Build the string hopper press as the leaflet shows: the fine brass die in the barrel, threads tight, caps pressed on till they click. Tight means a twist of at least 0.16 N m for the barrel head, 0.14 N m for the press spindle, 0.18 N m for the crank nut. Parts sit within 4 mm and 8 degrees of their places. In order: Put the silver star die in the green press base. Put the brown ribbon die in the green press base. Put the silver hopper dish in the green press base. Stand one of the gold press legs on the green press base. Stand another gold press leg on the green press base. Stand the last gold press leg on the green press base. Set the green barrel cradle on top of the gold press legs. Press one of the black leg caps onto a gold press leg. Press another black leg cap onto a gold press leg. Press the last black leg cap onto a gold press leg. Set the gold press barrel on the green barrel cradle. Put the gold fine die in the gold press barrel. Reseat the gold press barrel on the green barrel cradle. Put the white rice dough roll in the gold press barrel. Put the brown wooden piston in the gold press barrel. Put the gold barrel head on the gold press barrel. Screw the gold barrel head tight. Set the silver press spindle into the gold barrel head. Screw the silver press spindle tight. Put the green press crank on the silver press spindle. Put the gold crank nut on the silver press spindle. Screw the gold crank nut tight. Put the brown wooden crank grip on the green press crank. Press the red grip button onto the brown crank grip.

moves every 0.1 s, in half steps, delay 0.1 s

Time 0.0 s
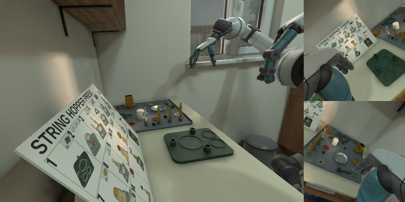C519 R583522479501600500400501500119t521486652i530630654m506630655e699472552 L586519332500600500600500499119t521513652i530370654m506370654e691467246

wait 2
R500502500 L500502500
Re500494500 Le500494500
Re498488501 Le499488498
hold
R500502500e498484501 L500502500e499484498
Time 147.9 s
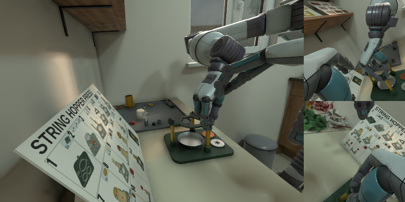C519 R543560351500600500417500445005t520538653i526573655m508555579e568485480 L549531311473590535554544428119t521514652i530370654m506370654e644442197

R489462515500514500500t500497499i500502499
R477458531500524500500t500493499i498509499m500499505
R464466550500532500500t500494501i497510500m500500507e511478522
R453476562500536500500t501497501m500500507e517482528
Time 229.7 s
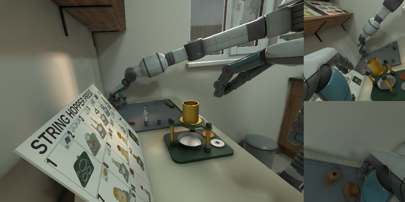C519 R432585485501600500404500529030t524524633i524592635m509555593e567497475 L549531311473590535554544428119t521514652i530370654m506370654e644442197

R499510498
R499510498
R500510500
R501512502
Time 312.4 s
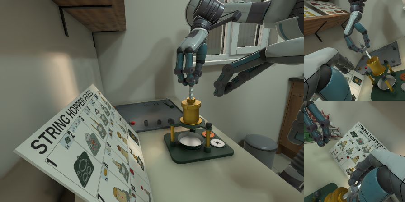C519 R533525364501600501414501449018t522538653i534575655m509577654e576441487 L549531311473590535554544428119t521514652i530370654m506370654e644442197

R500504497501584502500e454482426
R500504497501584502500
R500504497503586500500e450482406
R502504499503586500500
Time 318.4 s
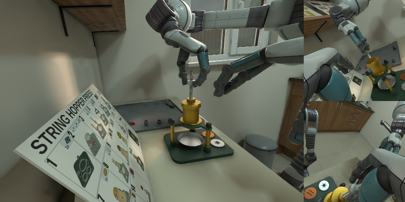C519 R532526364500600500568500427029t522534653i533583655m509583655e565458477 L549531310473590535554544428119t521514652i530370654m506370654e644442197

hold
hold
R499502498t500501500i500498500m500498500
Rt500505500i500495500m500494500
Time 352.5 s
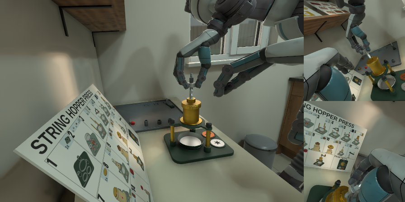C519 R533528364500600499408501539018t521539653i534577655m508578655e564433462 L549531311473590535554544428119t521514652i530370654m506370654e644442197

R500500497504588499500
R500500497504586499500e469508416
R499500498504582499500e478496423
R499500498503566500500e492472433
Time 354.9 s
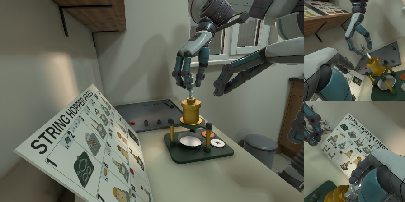C519 R533528365500600503418501442029t521533653i534583655m509583655e579427483 L549531311473590535554544429119t521514652i530370654m506370654e644442197

R496500501497436497500e515516532
R494498500496442498500
R496500501497450500500e503526519
R497498500497454500500
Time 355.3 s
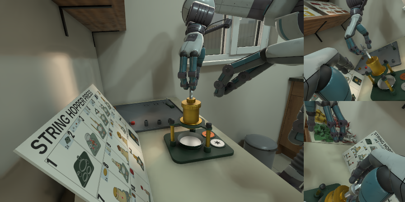C519 R533528365499600502450501414029t521533653i534582655m509583655e581430487 L549531311473590535554544429119t521514652i530370654m506370654e644442197

R498500501499452498500
R497500503500450497500
R498500501500446497500
R497502500500438497500
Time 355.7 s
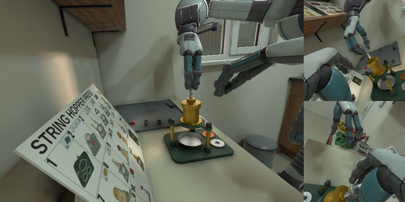C519 R533528365499600502484501401029t521533653i534582655m509583655e578441490 L549531311473590535554544428119t521514652i530370654m506370654e644442197

R496502501500428497500e467570484
R497502500500420497500
R499500498502418496500e454548450
R500502497502418496500
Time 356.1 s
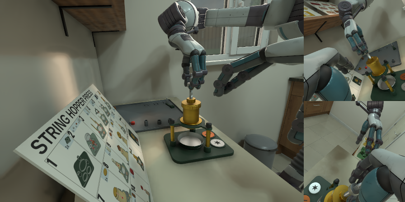C519 R533528365499600501538501408029t521533653i534582655m509583655e571454485 L549531311473590535554544428119t521514652i530370654m506370654e644442197

R499500496503432497500e458522443
R500502497503450497500
R502498499503472497500
R501498502502490499500
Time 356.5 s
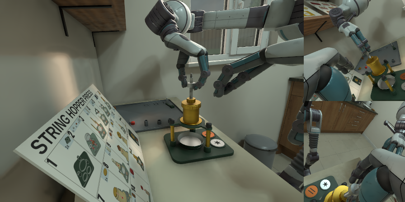C519 R533528364500600500570500429029t521533653i534582655m509583655e565458476 L549531310473590535554544429119t521514652i530370654m506370654e644442197

hold
hold
Rt500501500i500497500m500498500
R499500498500502500500t500505500i500494500m500495500
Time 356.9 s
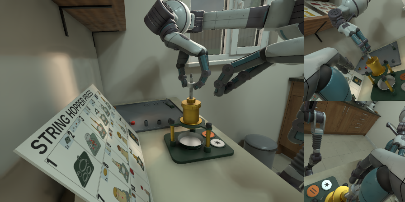C519 R533528365500600501570500429028t521534653i534582655m509583655e565458476 L549531311473590535554544428119t521514652i530370654m506370654e644442197

R499500498500504500500i500494500m500494500
Rt500505500i500493500m500494500
R501500502500504500500t500499500i500499500m500498500
R500500500500506500500t501505499i499496499m499498499
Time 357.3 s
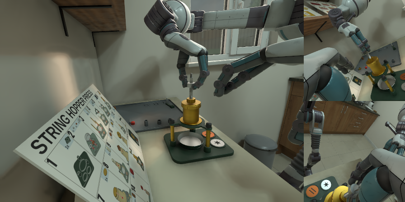C519 R533528365500600501569500427021t521536654i534577656m509578655e565458476 L549531311473590535554544429119t521514652i530370654m506370654e644442197

R498502501500520500500t501511497i499494498m499496498e512490516
R498500501500538500500t502514496m499495497
R500500503500560500500i499493497e534476545
R503500503498576501500t502513496i498492497m500494497
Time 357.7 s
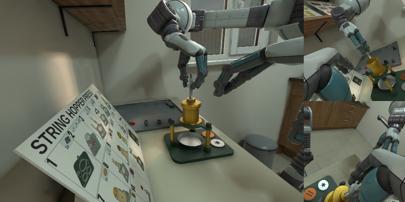C519 R532528365501600502548501412018t521538653i534577655m508577654e569455482 L549531311473590535554544429119t521514652i530370654m506370654e644442197

R501498502498584501500m500494498e547454554
R503500500498582501500
R502498499497574503500e538430525
R502498499497566503500
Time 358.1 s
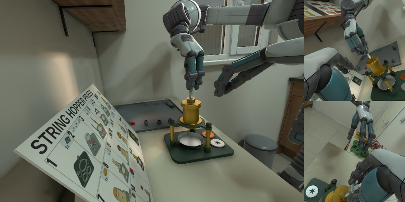C519 R533528365501600502492502400018t521538653i534577655m509577654e577444489 L549531311473590535554544429119t521514652i530370654m506370654e644442197

R502498499498558501500
R502498499498552501500
R502498499498550501500e512456492
R503498500501548502500e506484498
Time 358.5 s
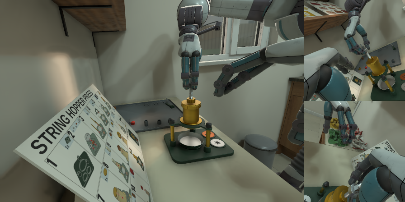C519 R533528365501600501454501411018t521538653i534577655m509577654e581431488 L549531311473590535554544429119t521514652i530370654m506370654e644442197

R503500500501552502500
R502500499500556503500
R502500499500566503500e482532495
R502498499501574502500
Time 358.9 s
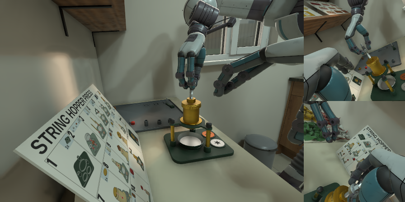C519 R533528365501600501423501437018t521538653i534577655m509577654e579433487 L549531311473590535554544428119t521514652i530370654m506370654e644442197

R502500499501582502500
R500500497501586502500e456492435
R502500496501588502500
R500500494503588503500e450480406
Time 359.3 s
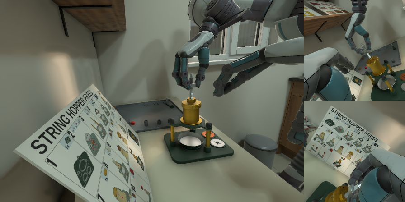C519 R533528364501600500400501492018t521538653i534577655m509577654e571435476 L549531311473590535554544428119t521514652i530370654m506370654e644442197

R502500496504588502500
R500500497503588500500e456488401
R500500497503588500500e463480397
R500500497503588500500e468484400
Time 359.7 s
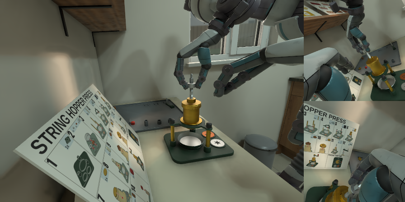C519 R533528364500600499415501553018t521538653i534577655m509577654e562432457 L549531311473590535554544428119t521514652i530370654m506370654e644442197

R500500497504586499500
R500500497504582499500e478496421
R499500498503566500500e492472430
R499500498503548500500
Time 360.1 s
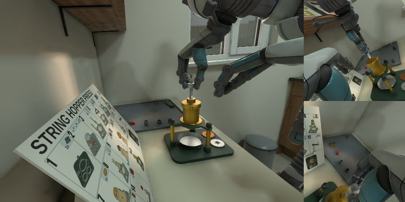C519 R533529364499600500456499590018t521538653i534577655m509577654e559429442 L549531311473590535554544428119t521514652i530370654m506370654e644442197

R500498500502526499500
hold
hold
hold
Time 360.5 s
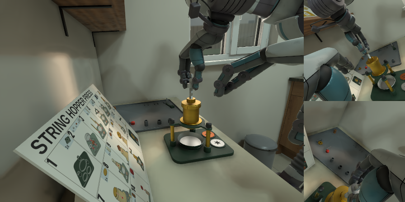C519 R532528364500600501467499594018t521538653i534577655m509577654e558429440 L549531311473590535554544428119t521514652i530370654m506370654e644442197

R502500499500498500500t501509498i499494498m500496498
R502500499500492500500t500503499i500498499m500499499
R502498499500476500500t500499500i500501500m500501500
R502498499500458500500e510488521
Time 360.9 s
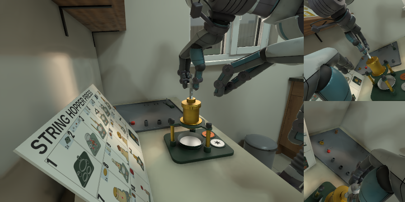C519 R533528364500600501459499591020t521538653i534578655m509578654e558429441 L549531311473590535554544429119t521514652i530370654m506370654e644442197

R503500500500436500500t500499500m500501500
R503500500500420500500t500499500i500501500m500501500e523480554
R503500500500414500500t500497500i500503500m500503500
R501498502500412500500m500503500
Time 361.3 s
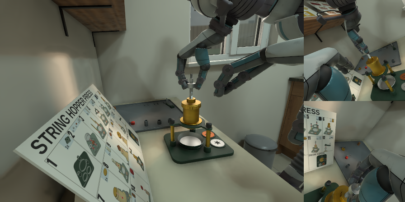C519 R533528364500600502419499559024t521536653i534580655m509580654e562426451 L549531311473590535554544429119t521514652i530370654m506370654e644442197

R501500502499412498500t500498500e535504592
R501500504497412500500t500501500
R501498504497414500500t501500500i500501500e546510601
R501500504497414500500
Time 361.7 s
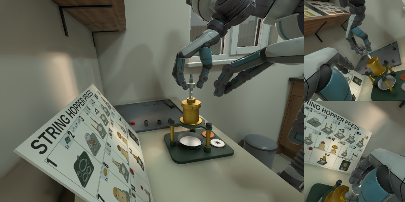C519 R533529364500600502400500500027t521535653i534582655m509583654e570427469 L549531311473590535554545429119t521514652i530370654m506370654e644442197

R500498503497412500500e548516588
R498502504497414497500t500499501
R497500503497420497500e536504553
R497500503496426498500
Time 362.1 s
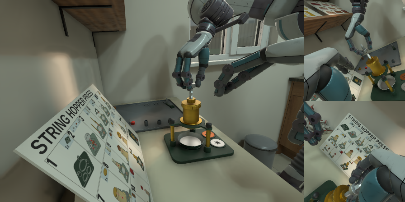C519 R533529365500600503419502442029t521534653i534583655m509583654e578428483 L549531311473590535554544429119t521514652i530370654m506370654e644442197

R497498500496436498500e518514532
R497498500499444498500e508526527
R496500501499448498500
R496500501497452497500
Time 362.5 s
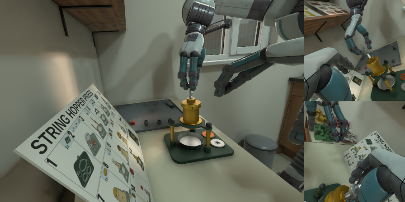C519 R533528365499600502451502413029t521533654i534583655m509583654e580432488 L549531311473590535554544429119t521514652i530370654m506370654e644442197

R497500500497452497500
R500500500499450498500
R498500501499444498500
R497502503500438497500e476568497
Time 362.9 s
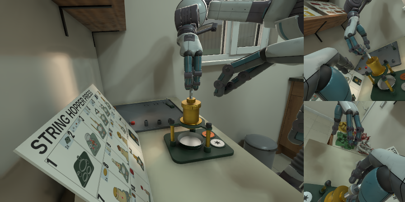C519 R533528365499600501486501401029t521534654i534583655m509583654e578442490 L549531311473590535554544428119t521514652i530370654m506370654e644442197

R497502503500428497500
R497502500500420497500e460560466
R499502498502418496500
R499500496503418497500e452536439
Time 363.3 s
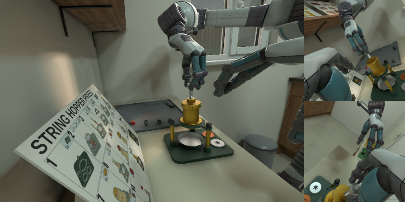C519 R533528365499600500540501408029t521534654i534583655m509583654e571455485 L549531311473590535554544428119t521514652i530370654m506370654e644442197

R499500496503432497500
R500500497503450497500e469510453
R502502499503472497500
hold
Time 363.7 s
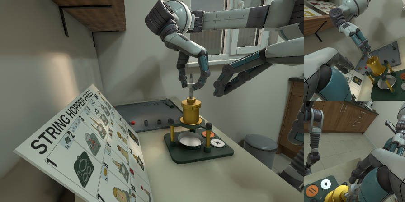C519 R532528364500600501571501430029t521534654i534583655m509583654e565458476 L549531310473590535554544429119t521514652i530370654m506370654e644442197

hold
hold
Rt500503500i500497500m500499500
R500500500500502500500t500506500i500494500m500495500
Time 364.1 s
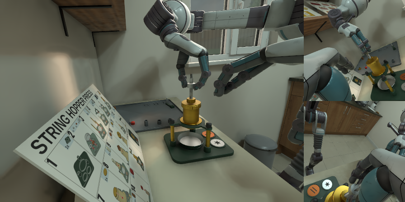C519 R533528365500600501571501430028t521534654i534582655m509582654e564458475 L549531311473590535554544428119t521514652i530370654m506370654e644442197

Rt500506500i500494500
R500500500500504500500t500503500i500493500m501495500
Ri500498499m501500500
R500500500500504500500t501513496i499494498m500496498
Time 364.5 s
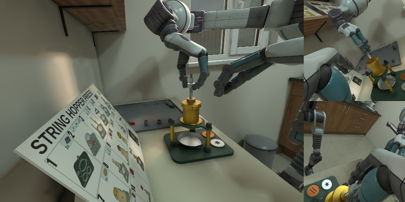C519 R533528365500600501570501429021t521536654i534577656m509578655e565458476 L549531311473590535554544428119t521514652i530370654m506370654e644442197

Rt502524492i498489496m499491496
R500500500500502500500t503531488i497485495m499486494
R500500500500502500500t504529489
R502498499500504500500i497484495
